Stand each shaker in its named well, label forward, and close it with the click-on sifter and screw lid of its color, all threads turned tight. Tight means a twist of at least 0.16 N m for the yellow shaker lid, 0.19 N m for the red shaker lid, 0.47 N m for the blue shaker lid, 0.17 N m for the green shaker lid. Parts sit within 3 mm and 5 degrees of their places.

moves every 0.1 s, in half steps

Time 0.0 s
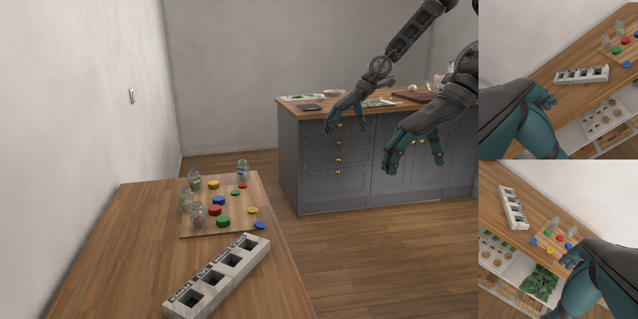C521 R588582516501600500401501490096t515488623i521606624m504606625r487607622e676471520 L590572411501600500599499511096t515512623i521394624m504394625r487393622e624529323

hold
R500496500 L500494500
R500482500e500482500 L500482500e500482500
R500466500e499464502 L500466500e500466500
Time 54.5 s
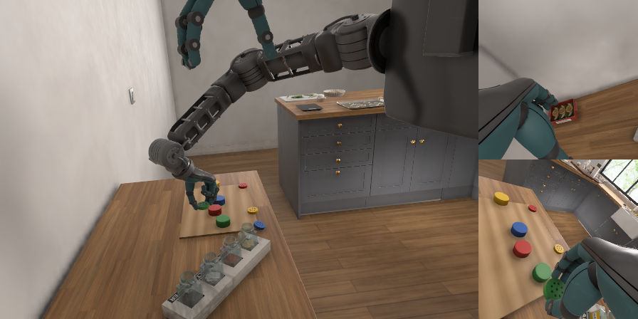C521 R467620471500600500574500568032t515524624i524571625m506572625r490542556e509526500 L499509362501600500590499544096t515512623i521394624m504394625r487393622e565480295

R497490380500506500500
R500492380500508500500
R498494379498508499500
R497496380498506499500
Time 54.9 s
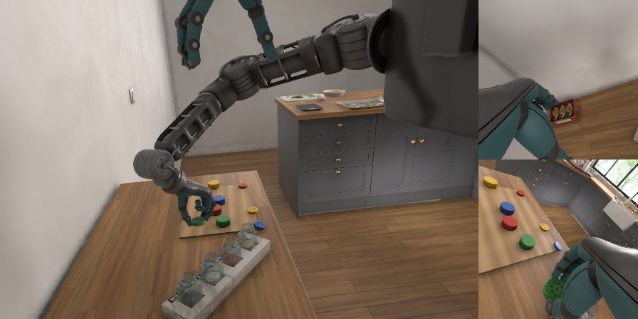C521 R467618445501600500577499564032t515524624i524571625m506572625r490542556e502530486 L499509362501600500590499544096t515512623i521394624m504394625r487393622e565480295

R498498379500506500500
R498500379500506500500
R498502379500506500500
R498504386
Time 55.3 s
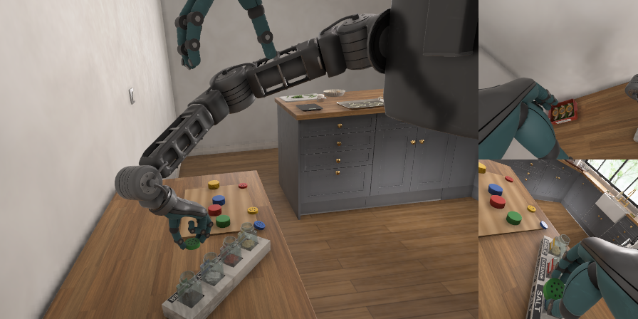C521 R466618419501600501580499560032t515524624i524571625m506572625r490542556e496535466 L499509362501600500590499544096t515512623i521394624m504394625r487393622e565480295

R498508396499504502500
R499512417
R501516441500502500500
R500512467500502500500
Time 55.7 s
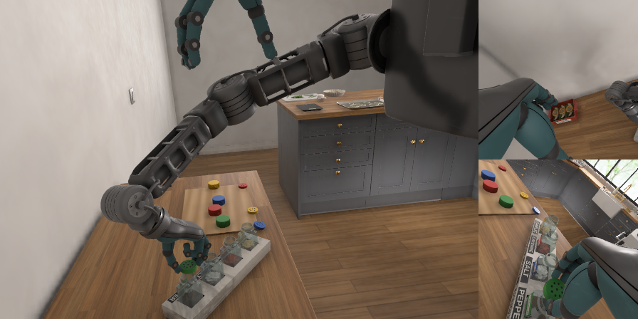C521 R466621402501600501581499559032t515524624i524571625m506572625r490542556e496538449 L499509362501600500590499544096t515512623i521394624m504394625r487393622e565480295

R500506487
hold
hold
hold
R498502499
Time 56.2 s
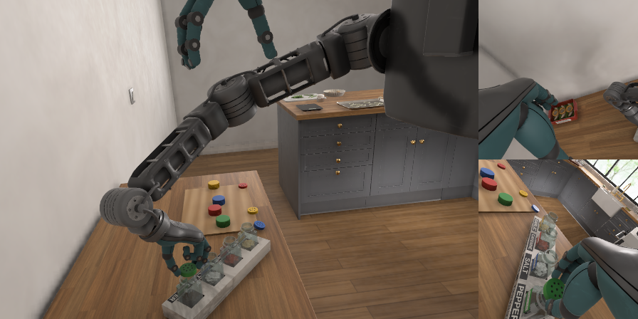C521 R466622402500600501581499558032t515524624i524571625m506572625r490542556e496539447 L499509362501600500590499544096t515512623i521394624m504394625r487393622e565480295

R496506499
R497508498
R498508499
R500510500
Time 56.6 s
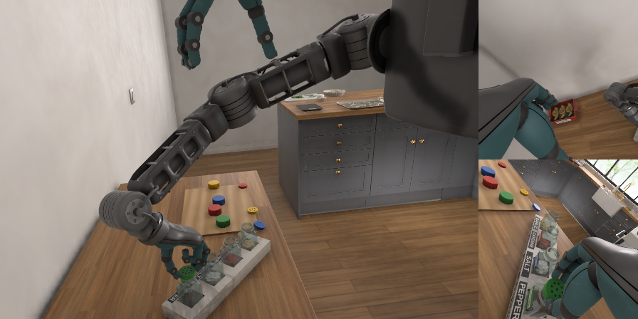C521 R465623401500600500581499558032t515524624i524571625m506572625r490542556e496540446 L499509362501600500590499544096t515512623i521394624m504394625r487393622e565480295

R499510502
R500510500
R500510500
R500508500
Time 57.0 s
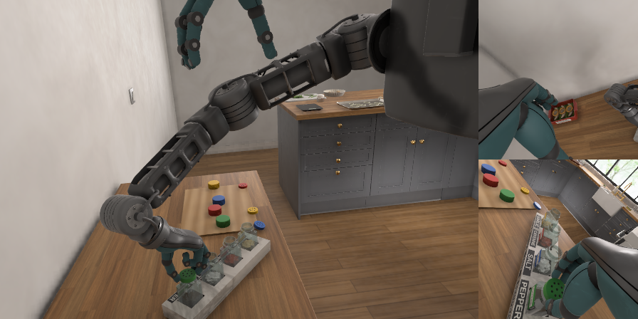C521 R465626401500600500581499558032t515524624i524571625m506572625r490542556e497541445 L499509362501600500590499544096t515512623i521394624m504394625r487393622e565480295

R500504500
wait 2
R500500500t500505499i500497499m500497499
R498498499t499500500i500500501m500500501
R498496499498500499500t500498500i500502500m500502500
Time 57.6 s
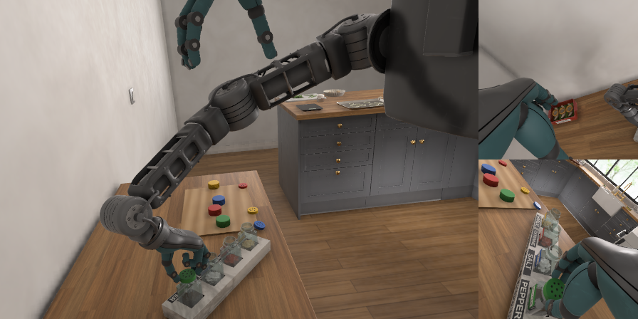C521 R465625401500600501581499558033t515523624i524571625m507572625r490542556e497541444 L499509362501600500590499544096t515512623i521394624m504394625r487393622e565480295

R500492500t500497500i500504500m500504500
R500484500
R500480500t500505500i500493500m500494500r500498510
Rt500511500i500488500m500489500
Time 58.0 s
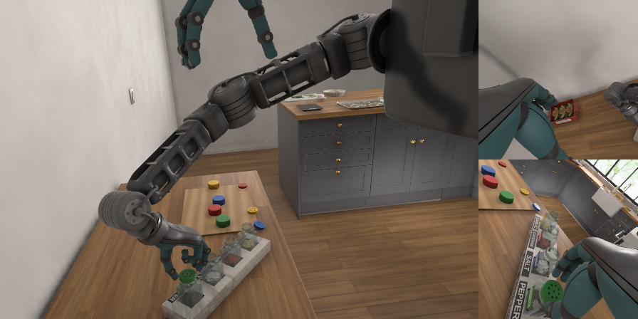C521 R465623401501600500581499558037t515522624i524573625m507574625r490542558e496539446 L499509362501600500590499544096t515512623i521394624m504394625r487393622e565480295

R502496501t500511500i500488500m500489500
R503500500t500503500i500494500m500495500
Rt500502500i500497500m500495500
Rt500502500
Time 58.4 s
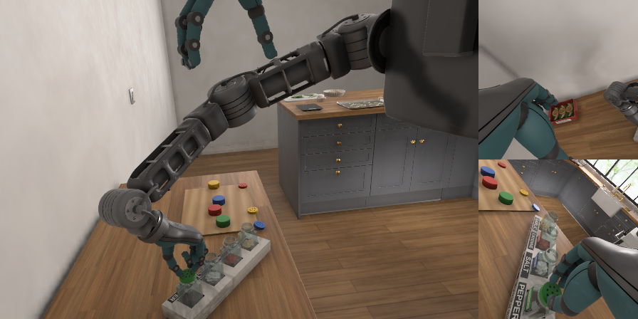C521 R465622401501600500581499558017t515530624i524562626m507564625r490540566e496539446 L499509362501600500590499544096t515512623i521394624m504394625r487393622e565480295

R500502500
Rt500505499i499496499m500498499r500500499
R500502500t502516495i498491497m499492497r500500497
R501504498t500504499i499497499m500498499r500500499
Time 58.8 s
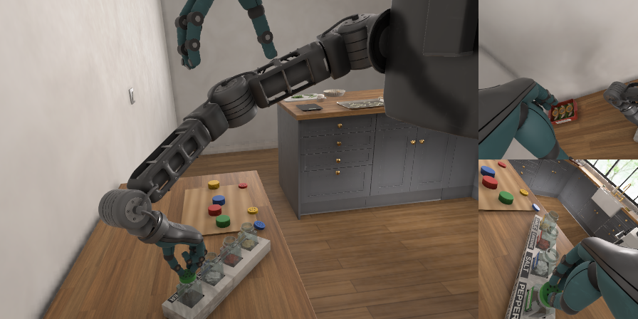C521 R465622401501600500581499558006t515537623i523557625m506559624r490540565e496539446 L499509362501600500590499544096t515512623i521394624m504394625r487393622e565480295

Rt501508498i500497499m500496499r500500498
R500508500t499491503i501506502m500504502r500500502
R500514503
R503518502
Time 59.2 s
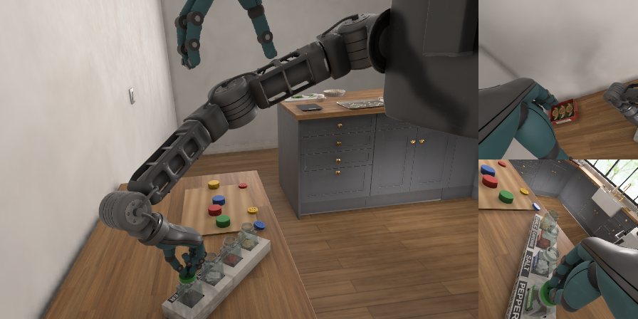C521 R465623401501600500581499558002t516540623i523556624m506558624r490540566e496540446 L499509362501600500590500544096t515512623i521394624m504394625r487393622e565480295

R505524504t499492502i501506501m500503501
R506528502t499490503i501506502
R508532503t499489502i502507502m501504502
Rt499487503i502507502
